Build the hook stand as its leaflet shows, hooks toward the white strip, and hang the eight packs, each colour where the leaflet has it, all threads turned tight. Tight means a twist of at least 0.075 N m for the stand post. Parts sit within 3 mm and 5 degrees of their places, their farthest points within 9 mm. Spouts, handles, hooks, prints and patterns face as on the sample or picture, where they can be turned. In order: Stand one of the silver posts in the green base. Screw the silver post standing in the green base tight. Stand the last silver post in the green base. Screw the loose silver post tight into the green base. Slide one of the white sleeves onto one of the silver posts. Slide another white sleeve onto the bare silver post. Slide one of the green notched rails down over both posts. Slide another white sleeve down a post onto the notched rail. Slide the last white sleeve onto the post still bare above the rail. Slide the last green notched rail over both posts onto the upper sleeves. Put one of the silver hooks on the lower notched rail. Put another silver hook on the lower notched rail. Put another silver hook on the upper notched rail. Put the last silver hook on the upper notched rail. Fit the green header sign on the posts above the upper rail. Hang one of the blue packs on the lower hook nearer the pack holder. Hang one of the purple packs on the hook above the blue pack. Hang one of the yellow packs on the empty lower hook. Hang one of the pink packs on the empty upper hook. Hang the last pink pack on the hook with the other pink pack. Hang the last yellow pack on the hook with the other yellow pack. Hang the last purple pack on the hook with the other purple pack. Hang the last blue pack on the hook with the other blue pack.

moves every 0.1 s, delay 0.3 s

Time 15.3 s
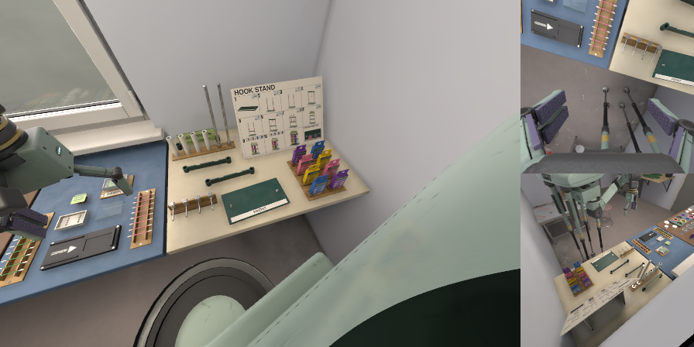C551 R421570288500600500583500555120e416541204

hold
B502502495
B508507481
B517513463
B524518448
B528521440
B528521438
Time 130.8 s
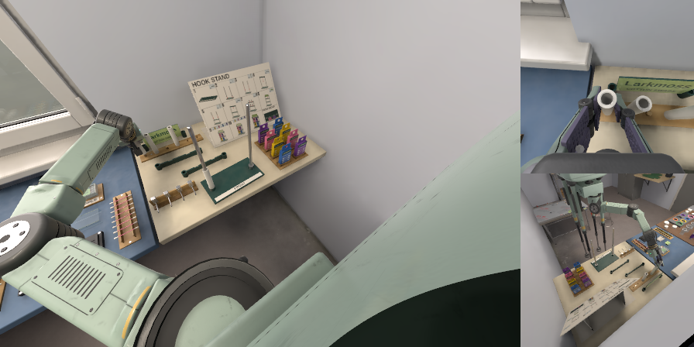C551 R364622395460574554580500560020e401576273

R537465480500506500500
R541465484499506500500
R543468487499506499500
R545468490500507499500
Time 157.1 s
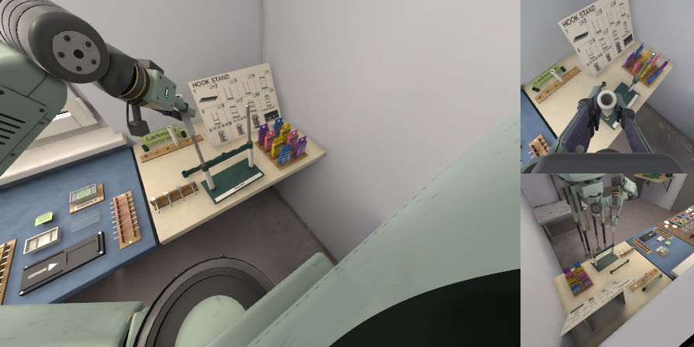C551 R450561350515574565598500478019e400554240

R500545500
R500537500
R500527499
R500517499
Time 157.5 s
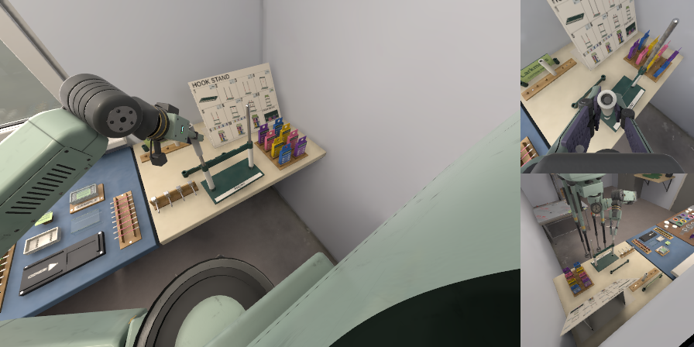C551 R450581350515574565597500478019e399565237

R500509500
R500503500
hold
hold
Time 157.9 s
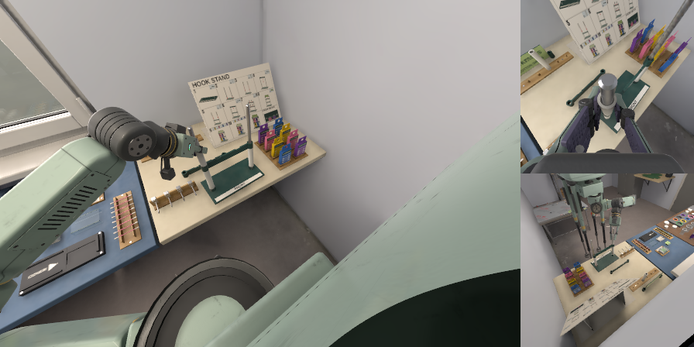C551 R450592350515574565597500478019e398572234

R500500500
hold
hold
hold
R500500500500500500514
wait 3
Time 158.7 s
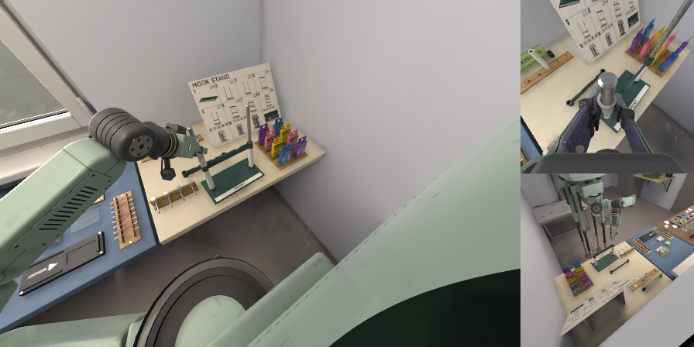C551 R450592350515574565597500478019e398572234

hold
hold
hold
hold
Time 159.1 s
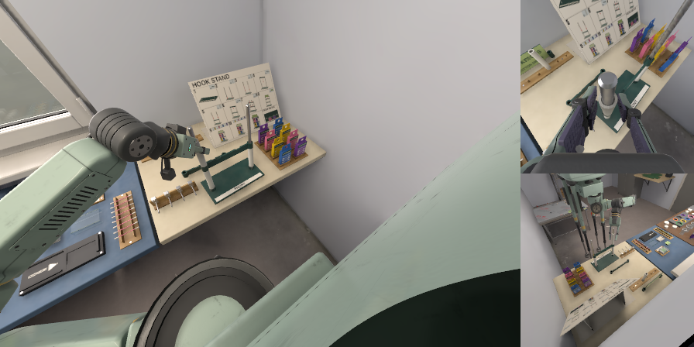C551 R450592350515574565597500478034e398572234

R498493494
R496485486499499501503
R492479478499497501500
R489479474498496500500
R482490479498495500500
R476502490498494500500
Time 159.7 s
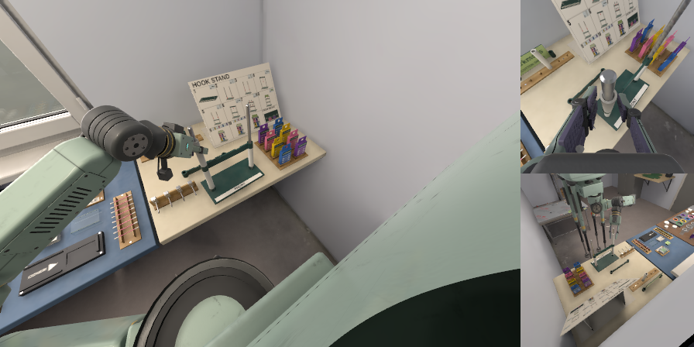C551 R449589347514575565598501478035e399571232

R470514507498493500500
R467521523498491500500
R469523535498490500500
R472522542498488500500
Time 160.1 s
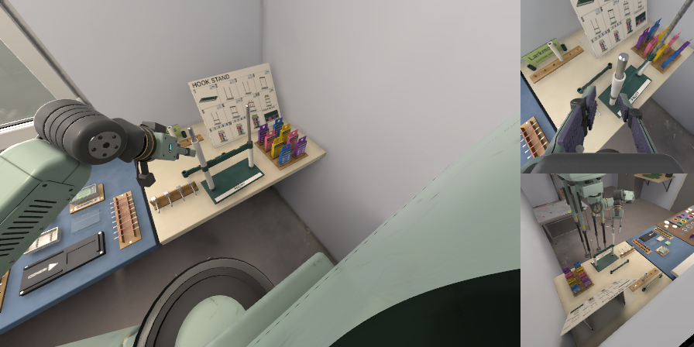C551 R442584339509576564599501486037e401569223

R473521547499487501500
R475519549499487501500
R477518550500486500500
R477517551501485500500
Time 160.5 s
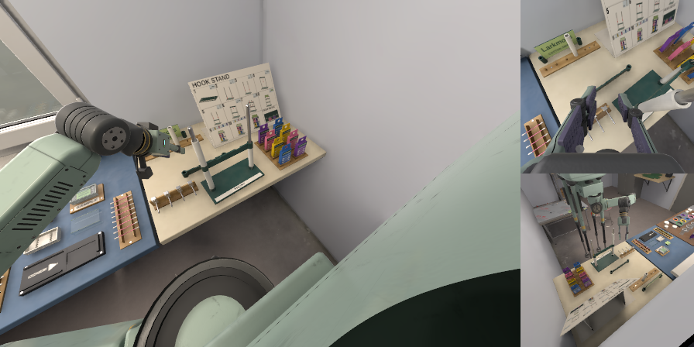C551 R429593352500578562600500500037e399569232

R477517550502485501500
R478517550502485501500e505505548
R478519550502484501500
R477519548502484502500
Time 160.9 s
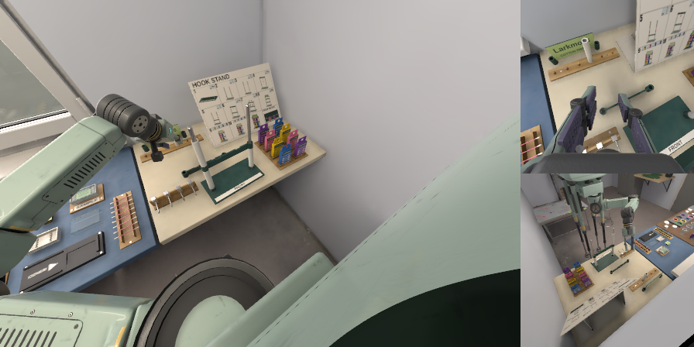C551 R419601373489579560598499519037e398567251

R477520547503484502500
R477522545504483502500
R481522536504485502500
R485519526503489502500
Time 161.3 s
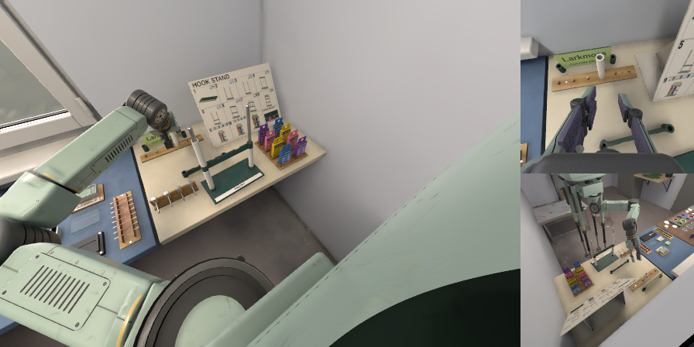C551 R409609393474578557591500541037e401569271

R490513517502494501500
R495508509501497501500
hold
hold
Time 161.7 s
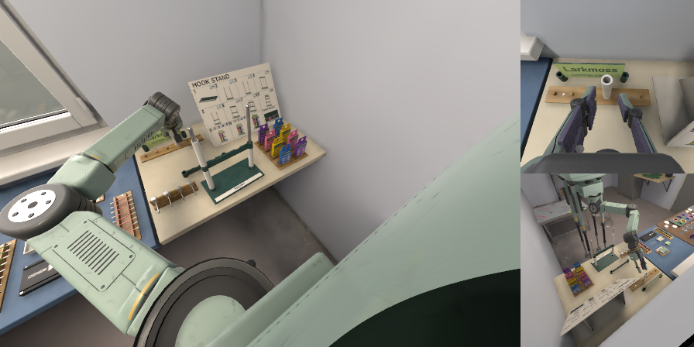C551 R400618408461575554581500558037e407573287

hold
hold
hold
R497505504
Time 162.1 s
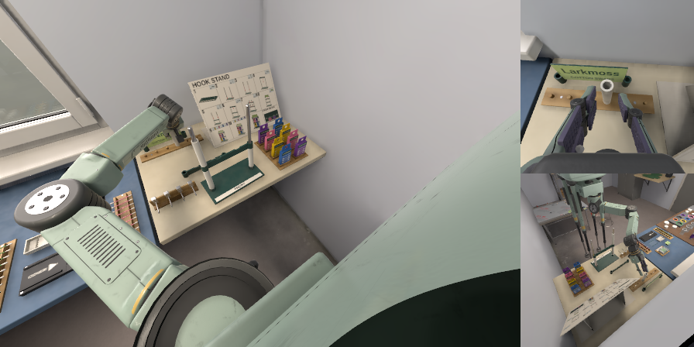C551 R399620411459574553580500561037e408574289

R494511507500501500497
R492515510
R492515511e505513508
R493514510
R494512508
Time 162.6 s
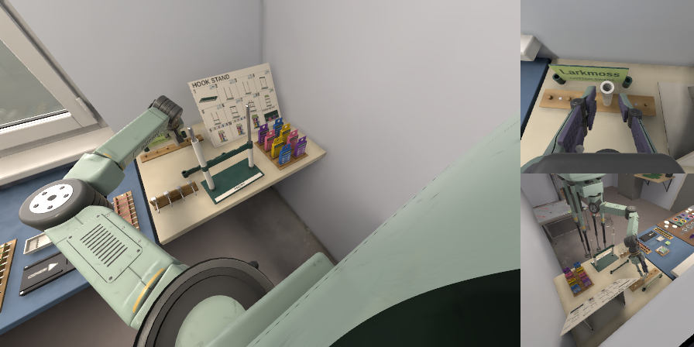C551 R398622412460574553580500560036e409575290

R496506504
R499501501
hold
R500500500500500500484
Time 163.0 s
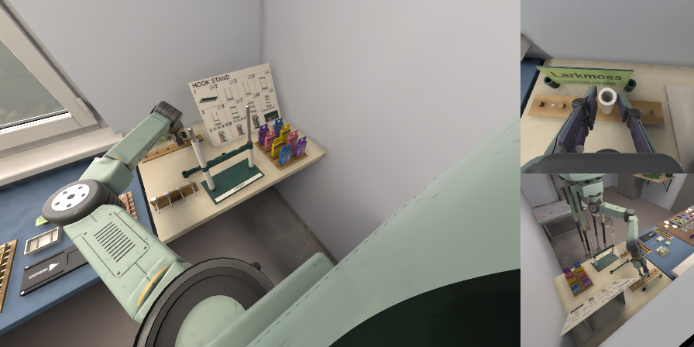C551 R395629416460574553580500560034e411580293

hold
hold
hold
hold
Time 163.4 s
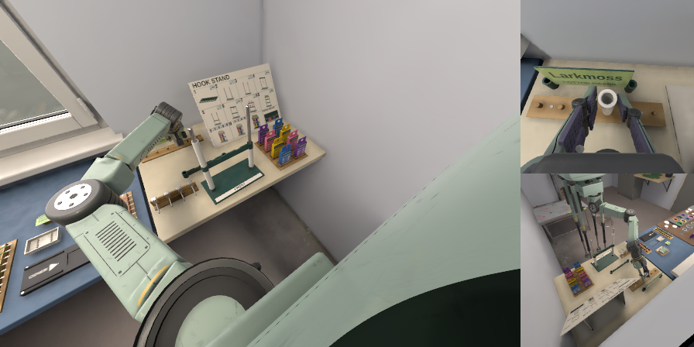C551 R394629416460574553580500560033e411580294

hold
hold
R500500500500500500496
hold
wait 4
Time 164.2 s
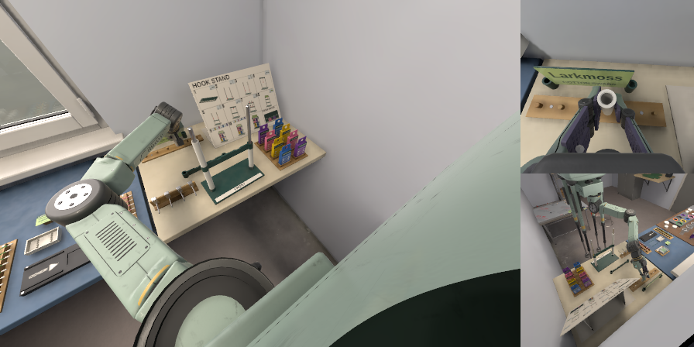C551 R394629417460574553580500560020e411580294

hold
R500490500
R501481500
R506476497500501500500
R514477494500502499500
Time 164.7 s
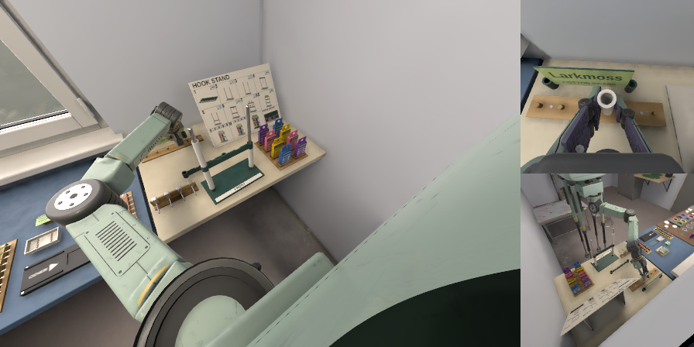C551 R394629416460574553580500560020e411580294

R524473491500504499500
R533468488499506500500
R537466486499507500500
R540465485499508499500
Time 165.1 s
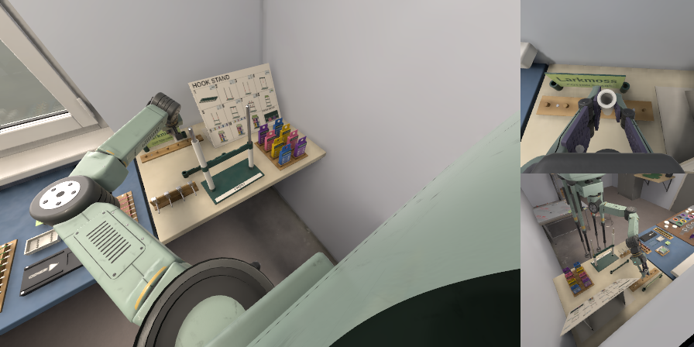C551 R398619415461574555581499558020e410576292

R540464485499508499500
R541463486499509500500e499484493
R541464486499509500500
R540466485499509499500
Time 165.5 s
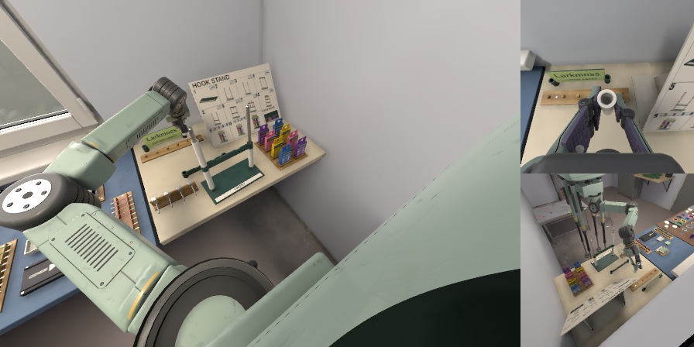C551 R414605409467575558587500549020e408568288

R540465485500510499500
R541465485500511500500
R541466485500511500500
R542466485499512500500
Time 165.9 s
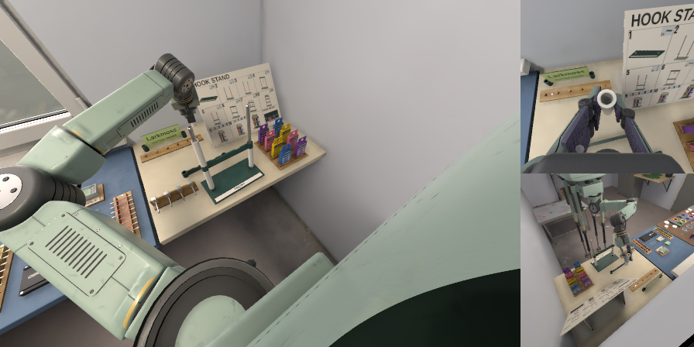C551 R431589402475575561593500537020e408560285

R543466484499513499500
R542466484500513500500
R541467484500513500500e505490503
R543467483500513500500
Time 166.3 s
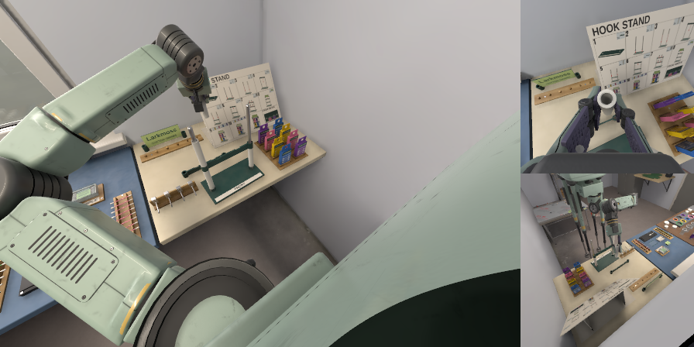C551 R449574396486575564598500521020e409552284

R543470483500513499500
R543470482501514499500
R542473481501514500500
R539478481501514500500
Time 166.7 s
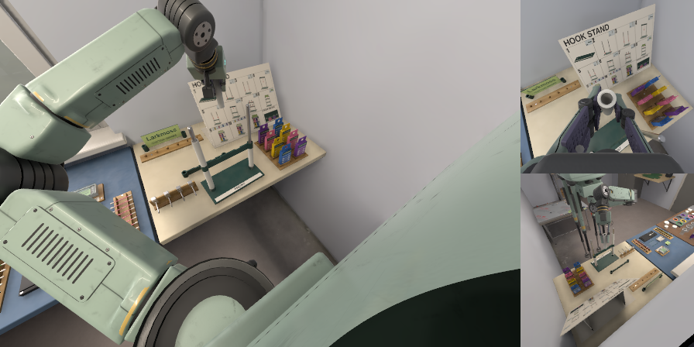C551 R467560388498575566600500503020e411546285

R531487484500511500500
R521496489500508500500
R511503494
R504506498
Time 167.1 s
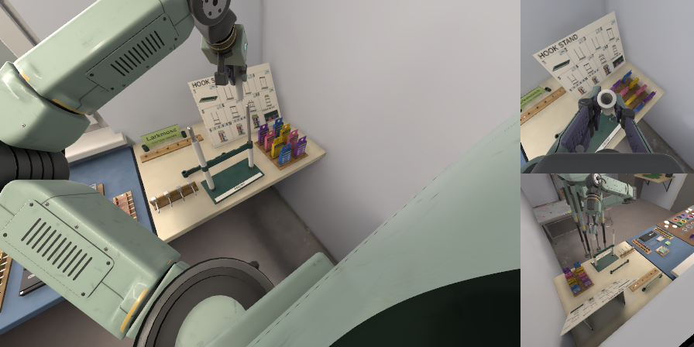C551 R484550381511574566599500483020e414542287

R500504501500500499500
hold
hold
hold
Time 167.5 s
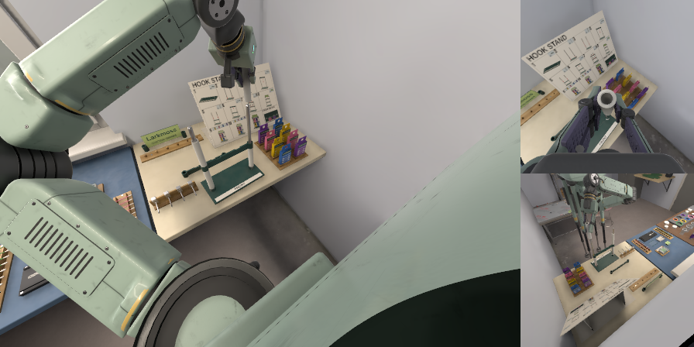C551 R488550378515574565598500478020e415542287

hold
R500505499500500501500
R500510499501500502500
R500512499
R500512500
R499515500
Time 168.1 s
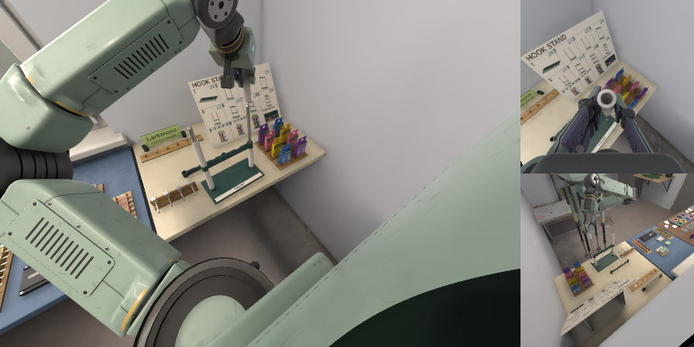C551 R488551378515574565598500478020e414543287

R500521500
R500532500e493517499
R500542500e492523500
R500550500
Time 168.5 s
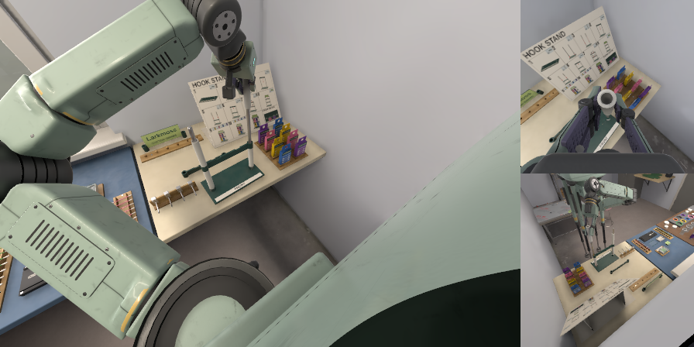C551 R488557378514574566597502478020e413545287

R500551500
R500546500
R500537500
R500525499
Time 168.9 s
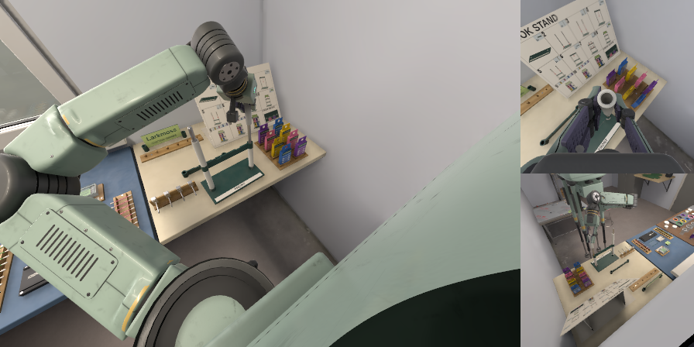C551 R488573378514574566598502478020e410554286

R500516499
R500508499
R500503500
hold
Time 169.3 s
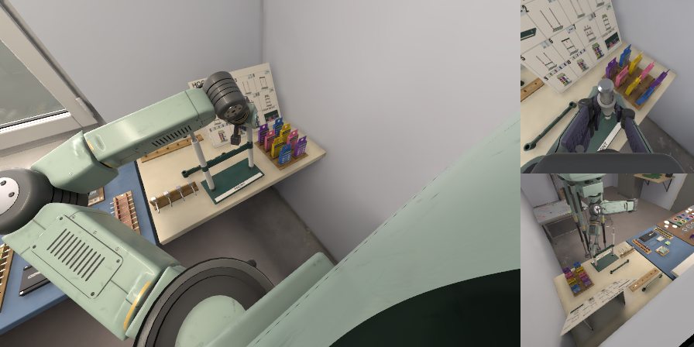C551 R488590378514574566597502478020e408561285

hold
R500501500500500500513
hold
hold
hold
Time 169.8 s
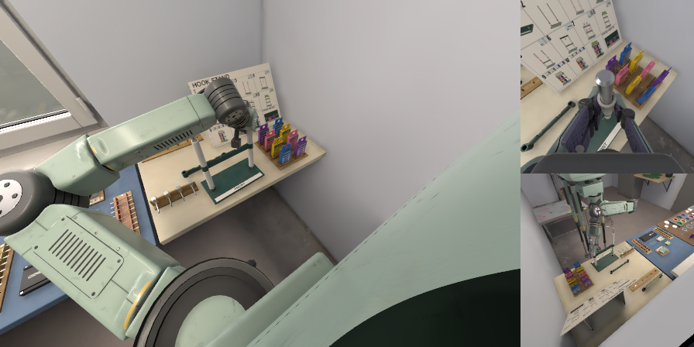C551 R488592378514574566597502478020e407562285

hold
hold
hold
hold
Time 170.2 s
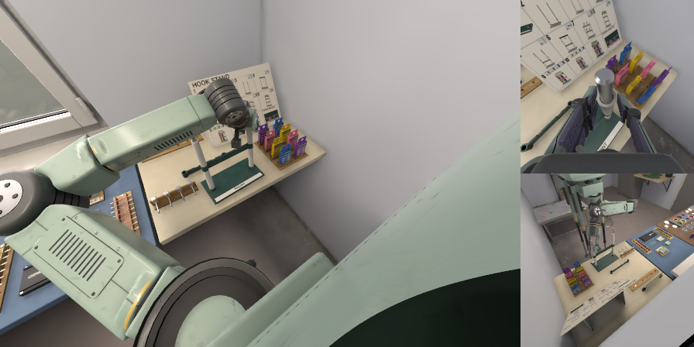C551 R488592378514574566597502478033e407562285

R499492493
R497484486500499500497
R494478480498495498500
R492476479496490496500e499487491
R486476480494486494500
R479478483493484493500
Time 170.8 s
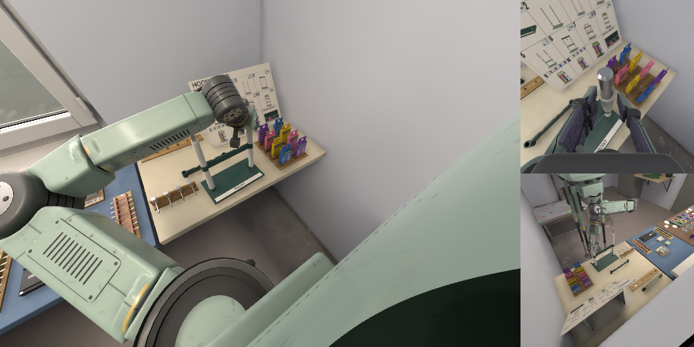C551 R487589375513574566598502478032e407560283

R472484491493483492500
R469490499493482492500
R468498506493482492500
R469503509494483492500
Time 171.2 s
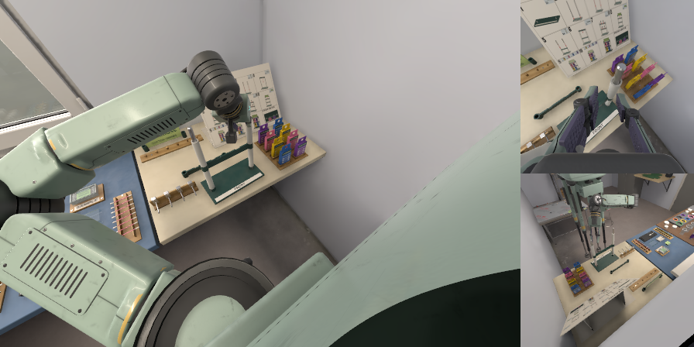C551 R482579367508578563600493497030e406555278

R471508512494483492500
R473510512494483493500
R476512512495483493500
R476514512495482492500
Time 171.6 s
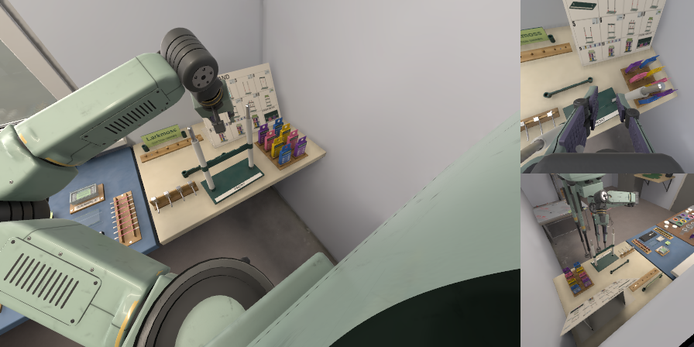C551 R469577368502583556596482523030e405554274

R477516511495482492500
R479516509495483493500
R482516508495483493500
R482518508495483493500
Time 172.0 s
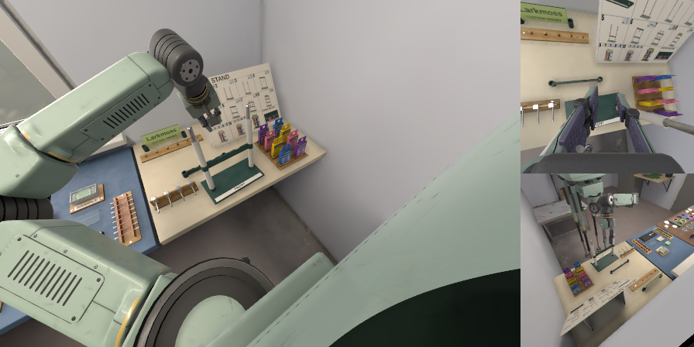C551 R458582373499587549584474548030e405555275

R483519507496483493500
R483519505496483493500
R484519504496483493500
R485519503495483493500
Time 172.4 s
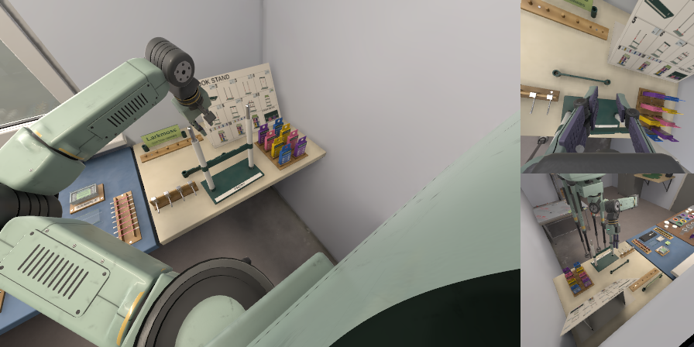C551 R449589377497591542566471569030e405557278

R486520502495482493500e499512503
R487519502496483493500
R488520501496483493500
R488520500495482493500
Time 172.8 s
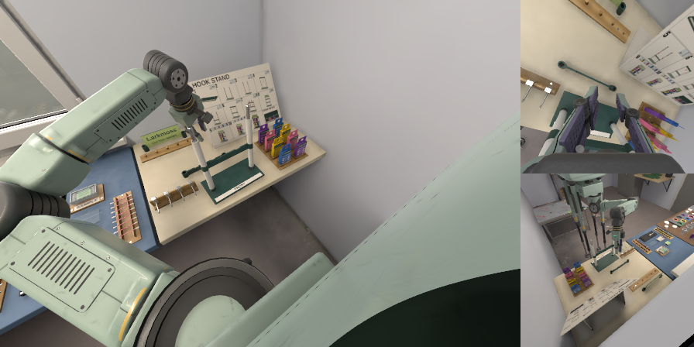C551 R442598379497594534543470585030e405560279

R489520499495483493500
R489520498495483493500
R490520498495482493500
R491520498495482493500
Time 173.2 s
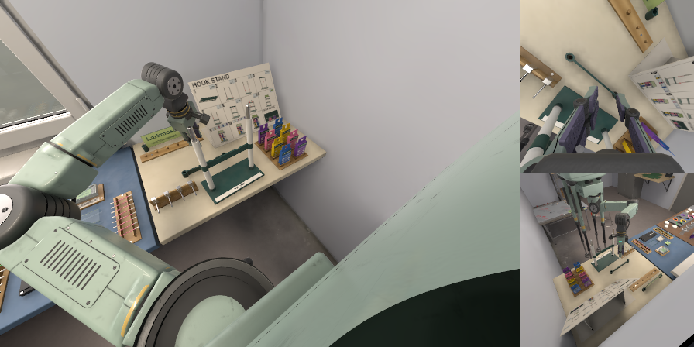C551 R437606380499596528516473595030e405565280

R491520497495482494500
R492520497495482494500
R492520496495483493500
R494519496495483493500
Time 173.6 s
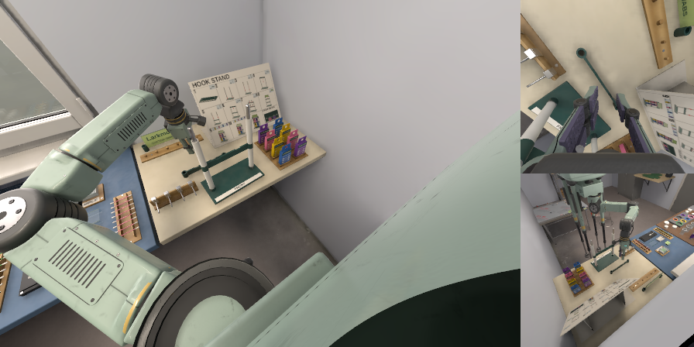C551 R433615379503598521488480597030e405569281

R494519496495482493500
R496519497495483494500
R497516498496486495500
R500513500497490496500
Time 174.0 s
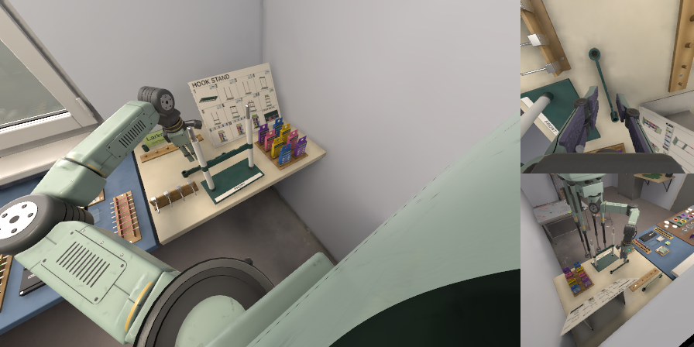C551 R430623377509599515462490592030e404574281

R501509500498494498500
R501507500
R501504500
hold
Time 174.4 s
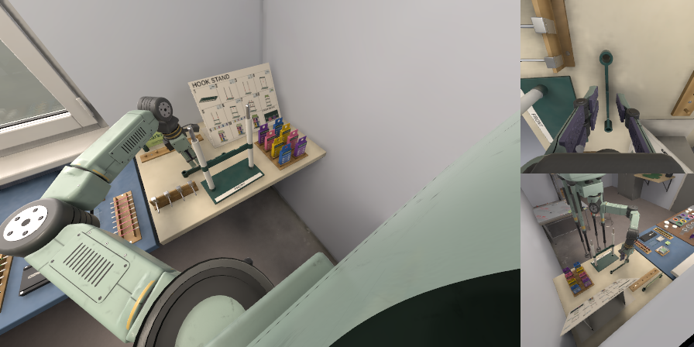C551 R428630376514598511443499582030e404577281

hold
hold
hold
R500509502500501500490
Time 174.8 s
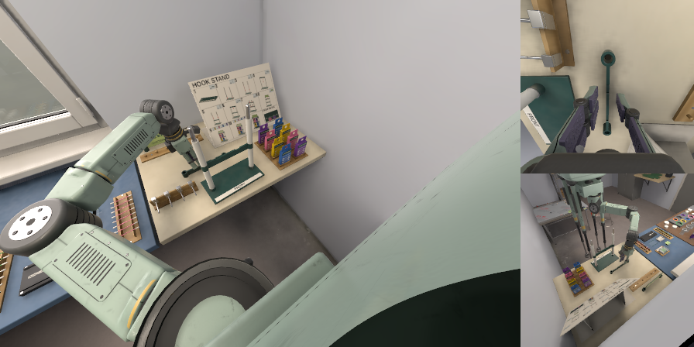C551 R429632376514598510441500581030e404578281

R500518503
R501521503
R502518503
R502511501
hold
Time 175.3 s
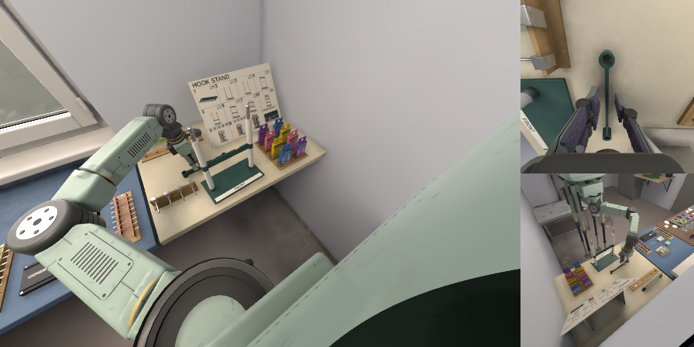C551 R429637377514598510442500582021e405580282

hold
R500499500500500500480
hold
hold
hold
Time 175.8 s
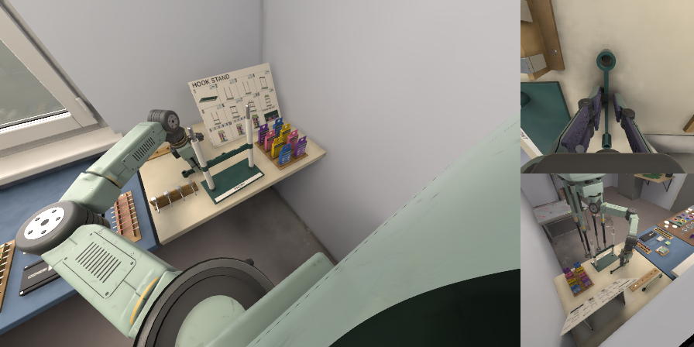C551 R429641378514598510442500582020e405583282

hold
hold
hold
hold
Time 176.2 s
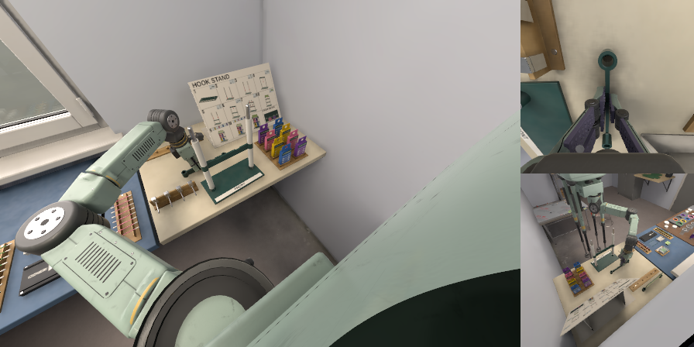C551 R429641378514598510442500582006e405582282

hold
hold
R500491500
R501480500
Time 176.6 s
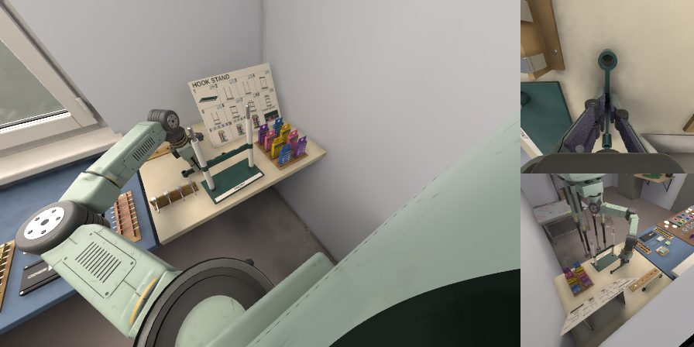C551 R429641378514598510442500582005e405582282

R504467498
R507457495
R510451493500499500500e499478497
R513451491e500480498
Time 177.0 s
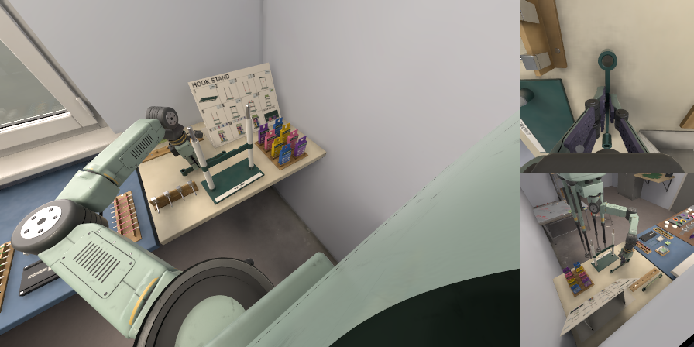C551 R429637378514598510442500582005e405580282

R515450489
R514451488
R513450488
R513451488499499500500
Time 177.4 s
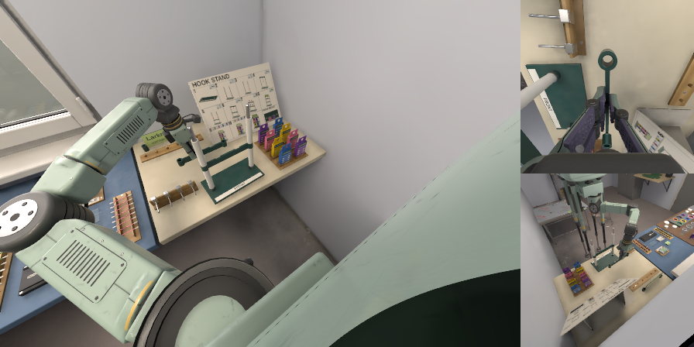C551 R434617375514598511441499581005e405571281

R513450488
R513450488
R514451489
R516451488
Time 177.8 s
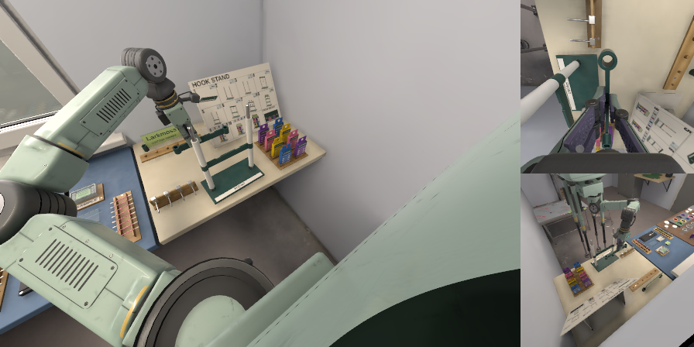C551 R439596370514599510441500581005e406560280

R520453488500499500500
R524457488
R529464488
R531474489
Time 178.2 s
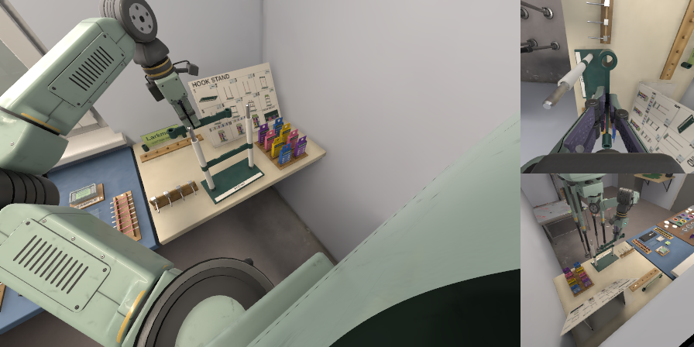C551 R446575365514599510441500580005e408549280

R526488492
R519499495
R509506498
R503506500500500499500
